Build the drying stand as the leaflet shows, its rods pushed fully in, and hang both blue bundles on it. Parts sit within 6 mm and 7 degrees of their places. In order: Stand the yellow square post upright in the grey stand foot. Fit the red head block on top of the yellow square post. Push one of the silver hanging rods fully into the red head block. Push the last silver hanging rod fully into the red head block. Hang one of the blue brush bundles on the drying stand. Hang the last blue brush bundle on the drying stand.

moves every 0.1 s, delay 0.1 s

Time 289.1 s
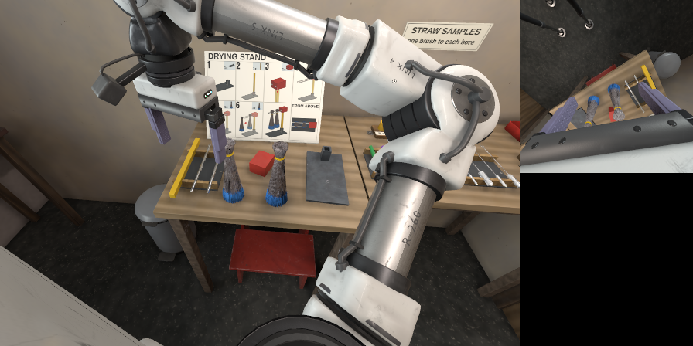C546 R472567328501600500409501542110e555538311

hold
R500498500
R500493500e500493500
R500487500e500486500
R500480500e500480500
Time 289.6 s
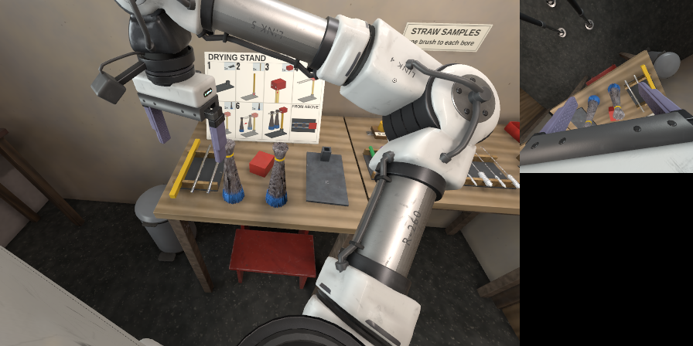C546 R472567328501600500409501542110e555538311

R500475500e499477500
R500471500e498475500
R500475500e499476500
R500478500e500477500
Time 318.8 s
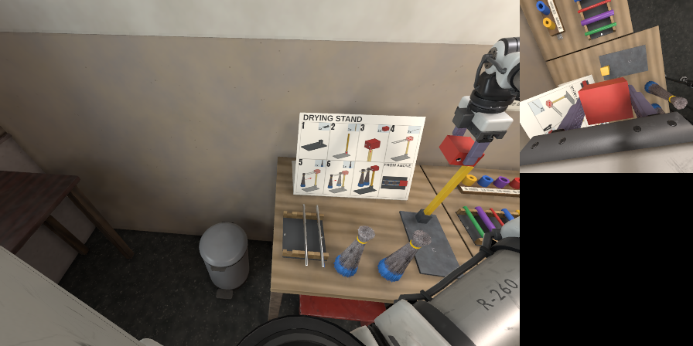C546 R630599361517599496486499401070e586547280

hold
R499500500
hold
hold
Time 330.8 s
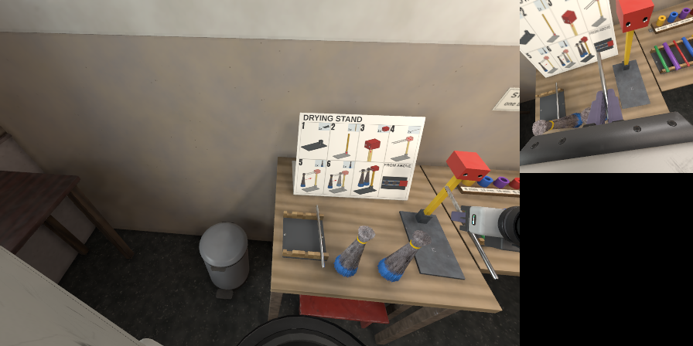C546 R617609320509577564599500486007e585564196

R553502495
R548502503
R541502511
R526501517
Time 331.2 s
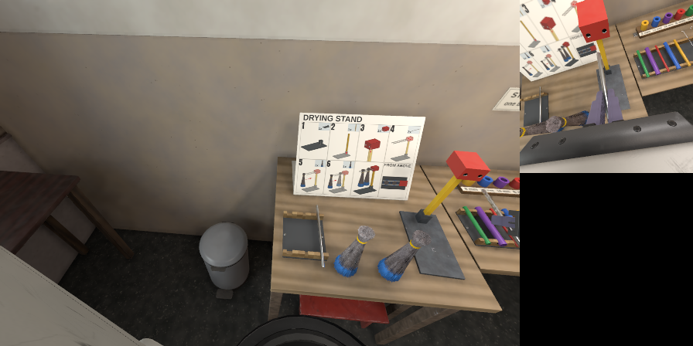C546 R637610321509577564599500486007e590570204

R512500518
R503500512
R500500505500501500500
R500500502
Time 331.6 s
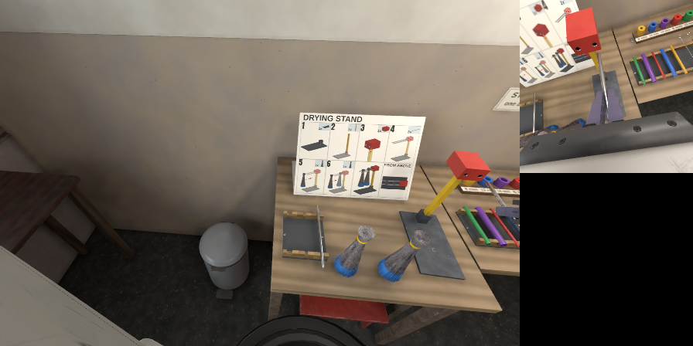C546 R640611326509577563599500485007e593570209

hold
hold
hold
R499499506500499500500
R498499511500498500500
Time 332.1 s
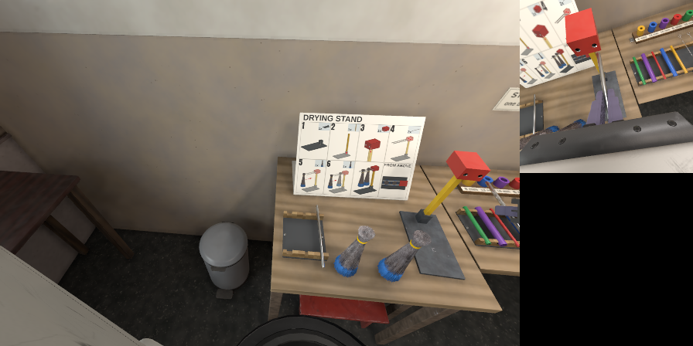C546 R640611326509577564599500485007e593569209

R499499513
R501500510
R502500510
R501500510
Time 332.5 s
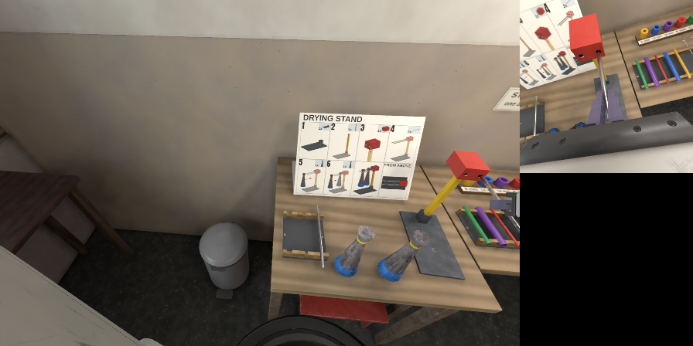C546 R640610331508577564599500487007e595569214

R500500508
hold
R501499500
hold
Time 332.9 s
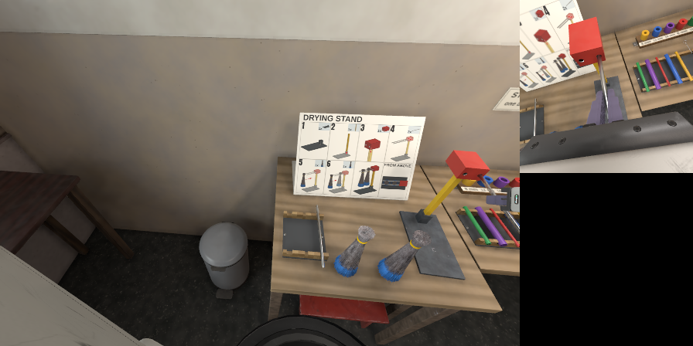C546 R640611334508577564599500487007e595569216

hold
hold
R501499510
R503499520
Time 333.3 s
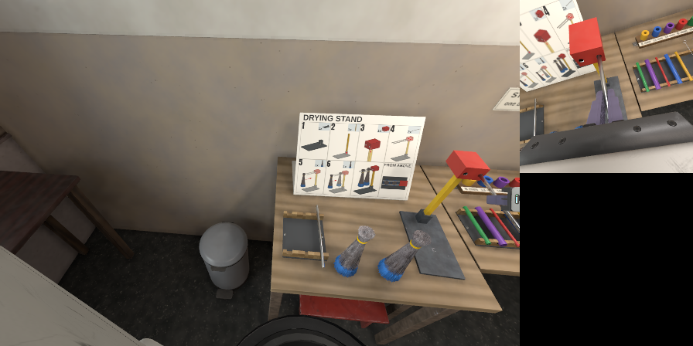C546 R640610335508577563599500487007e596569217

R503499526
R503499525
R503499521
R502499517
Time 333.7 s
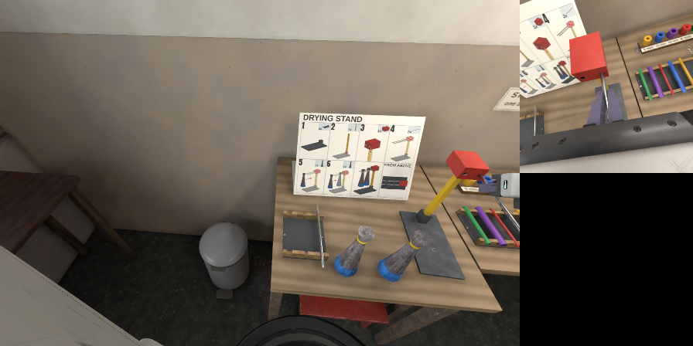C546 R641610345508577563599500487007e598569227

R502499512
R501499508
R501499502
R500499498
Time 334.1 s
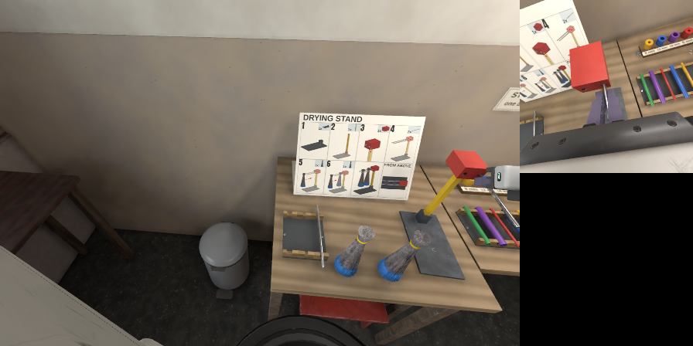C546 R642610348508577563599500487007e599569230

hold
hold
R499499499
hold
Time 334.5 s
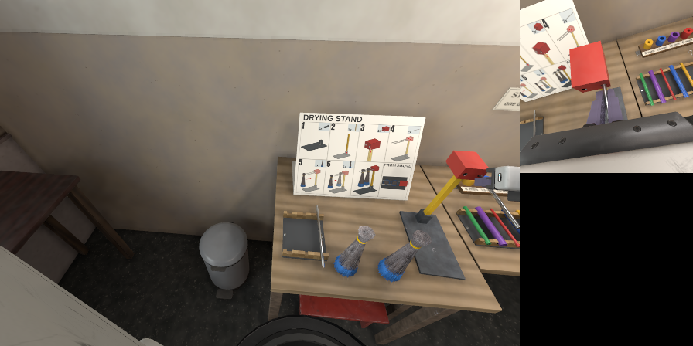C546 R642610348508577563599500487007e598569229

hold
hold
R501499500500500500529
hold
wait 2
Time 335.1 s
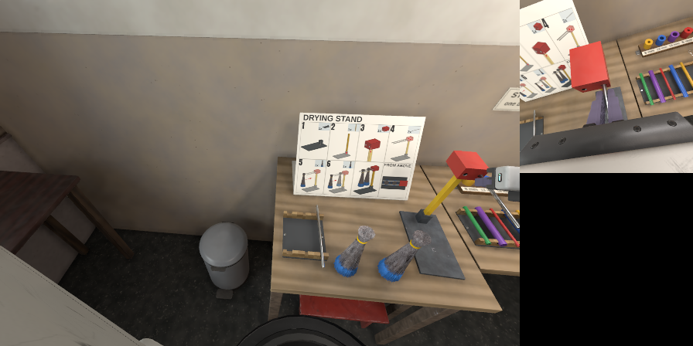C546 R642610348508577563599500487009e598569229

hold
hold
R499499499
R499487495
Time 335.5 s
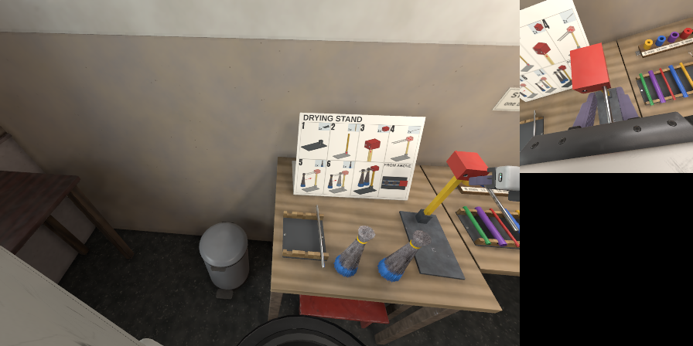C546 R642610348508577563599500487036e598569229

R497475490
R489473489500500499500
R477480493
R462490498499499498500
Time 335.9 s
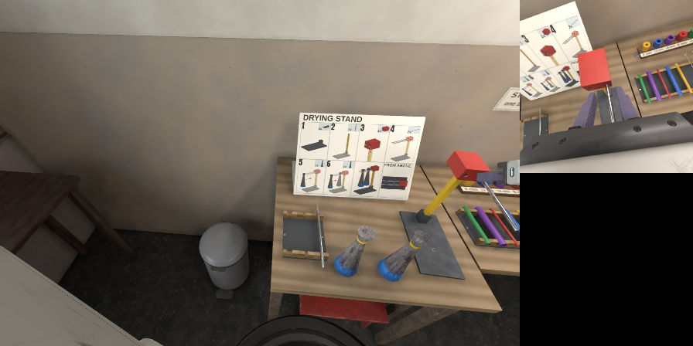C546 R639602344509577563599499487036e597563224

R450500502498499497500
R444508504498499497500
R443512505498499497500
R445517505498499497500
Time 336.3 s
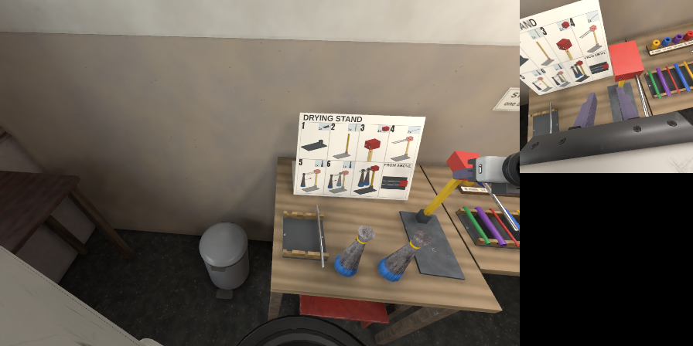C546 R622601345511578562599496487036e594557220

R445519506498499496500
R446522506498499496500e501494509
R447524506498499497500e506507513
R449527505498499497500e507509517
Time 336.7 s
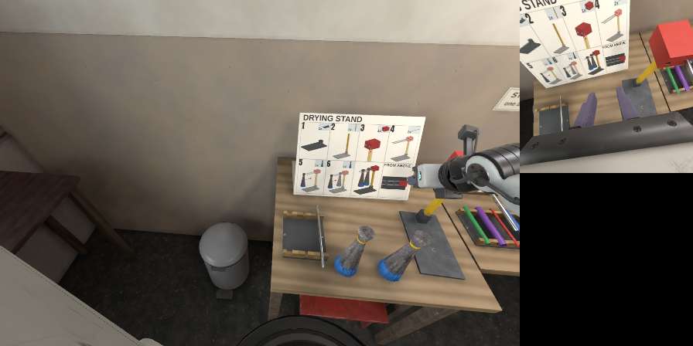C546 R596610347516579560599489489036e594552223

R449528505498499497500e507507523
R450530505498499497500e507507529
R452532504498500497500
R454535504498500497500
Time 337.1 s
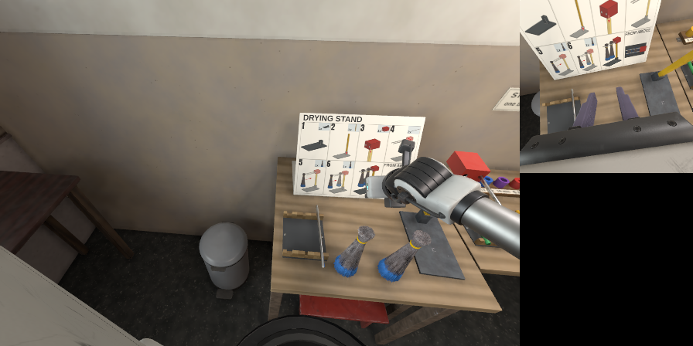C546 R576622349519579558598484490036e597555235

R455536504498499497500
R457539503498499497500
R460541502498499497500
R466543502498500497500
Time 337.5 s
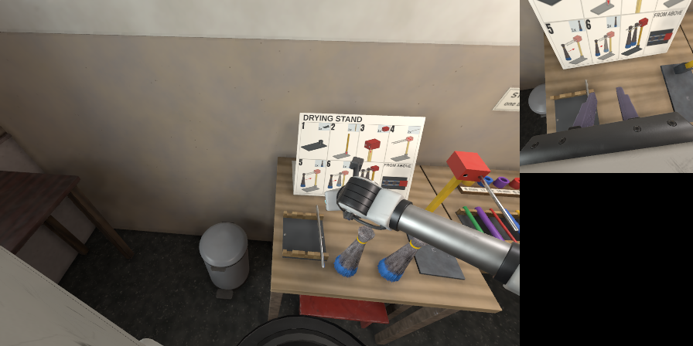C546 R557637350522580556597479492036e599567252

R473542501499500497500e498532536
R483535500e497523525
R493525499e498517512
R498513500e500511503
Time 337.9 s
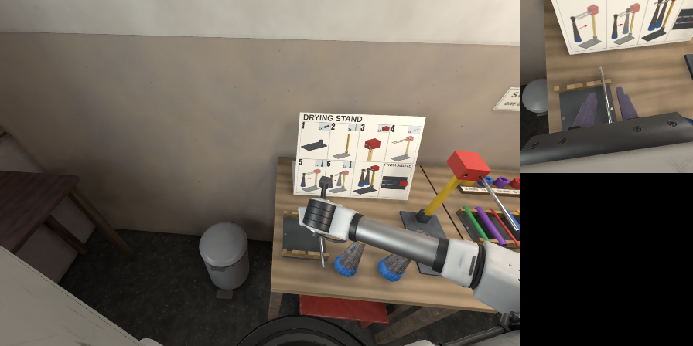C546 R548653350525580555597476492036e598577263

R500506500499499500500
hold
R500499500500500500500
R500500500
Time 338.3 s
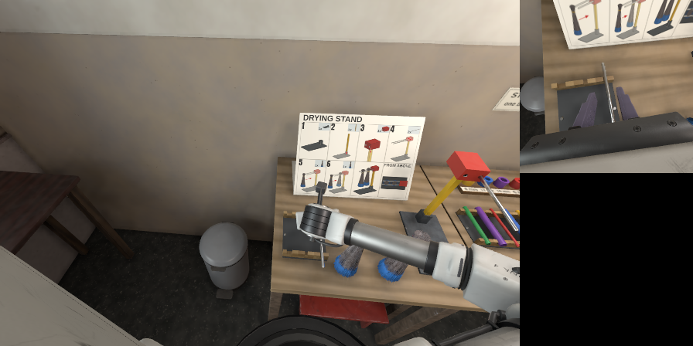C546 R547655350524580555597475493036e598578263

R500500500
R501502500500500500496
R503509500
R505518500
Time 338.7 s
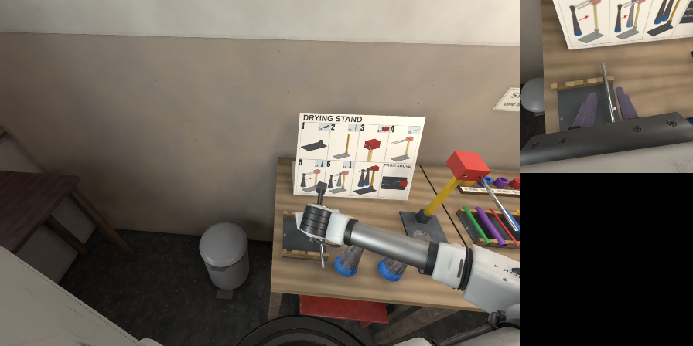C546 R548656350524580555597476492036e598579263

R506522499
R505522499
R505518500
R503514500
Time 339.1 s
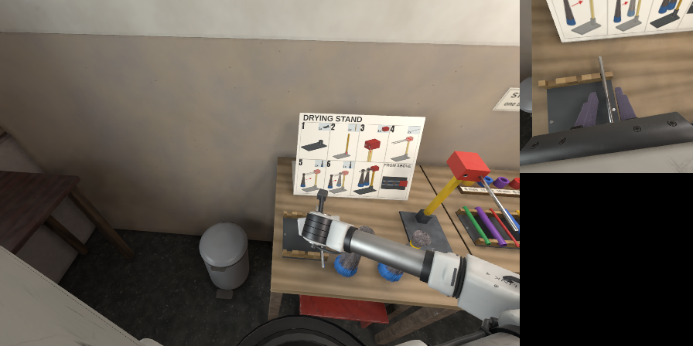C546 R550665350524580555597476492032e598585262

R502508500
hold
hold
hold
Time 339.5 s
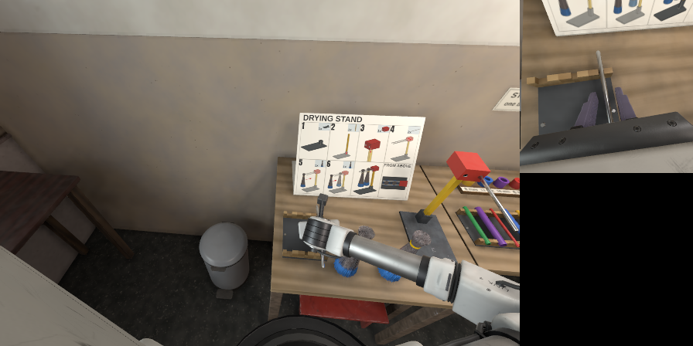C546 R550667350524580555597476492032e598587262

R500500500499500500468
hold
hold
hold
hold
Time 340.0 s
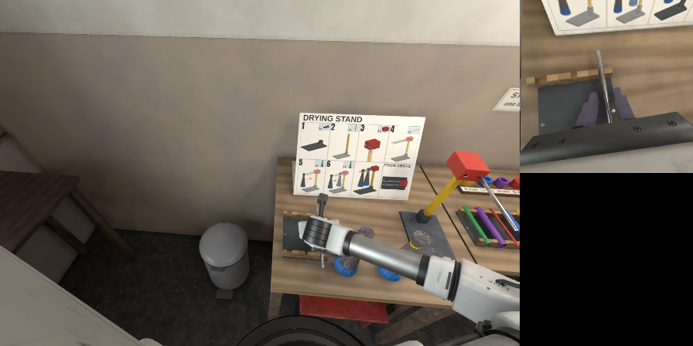C546 R550667350524580555597476493015e598586262

hold
hold
hold
R500492500e501492500
R500478500e501481500
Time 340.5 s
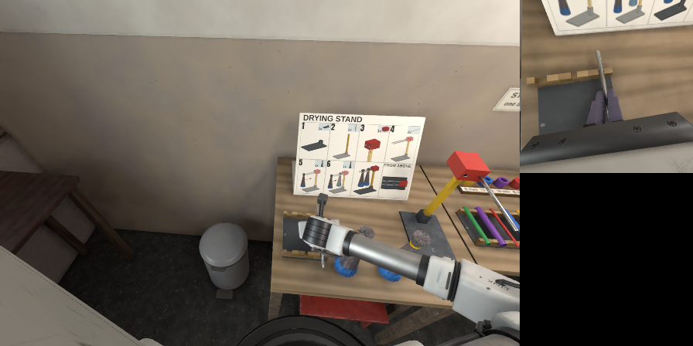C546 R550667350524580555597476493007e598586262

R499462499e502472497
R498451498
R497446496501500501500e500463489
R498445494e498460487
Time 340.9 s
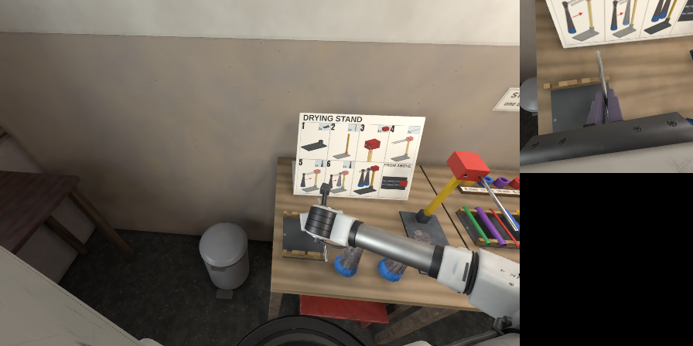C546 R550651350524580555597476493007e599572259

R502446491500500501500e497460480
R507447488500500501500e496462471
R515452484500501502500e495466459
R524457480
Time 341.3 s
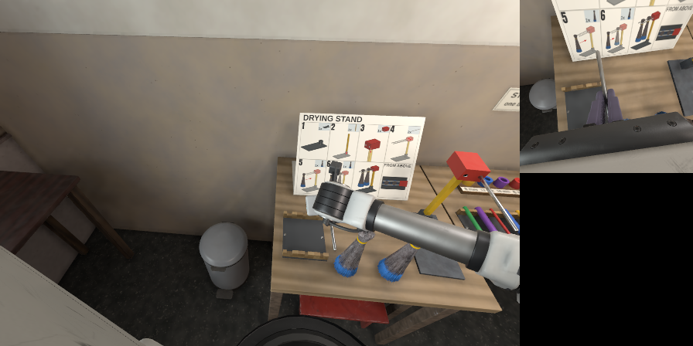C546 R552629345523580555597477492007e597556247

R534464478500500502500
R541471478501500502500
R546478479501501503500
R548484479501501503500
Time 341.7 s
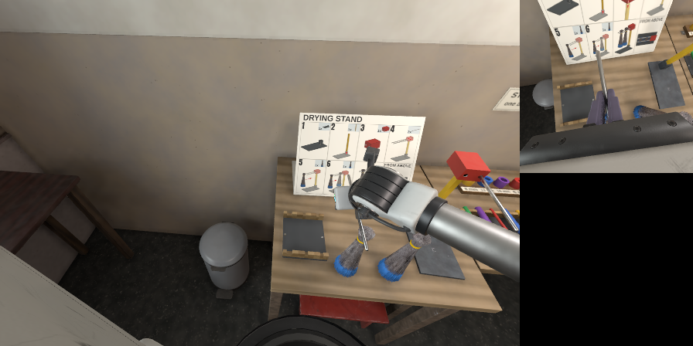C546 R566615337521581555598480491007e593551222

R550488480500501503500
R551491481500501503500
R552494483501501504500
R552496484501501504500
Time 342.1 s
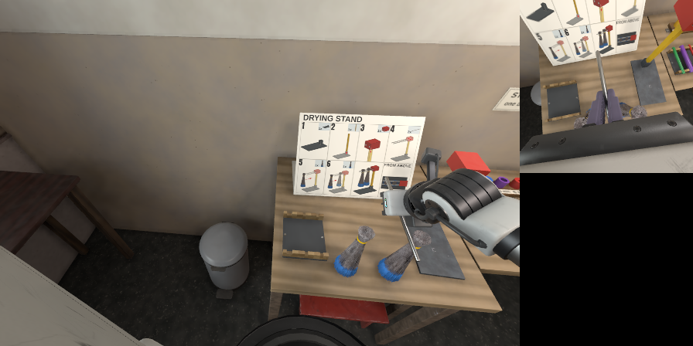C546 R586610329518582555598486490007e588555206

R553497485500502504500
R553498487500502505500
R553500490501502505500
R554502492501501505500
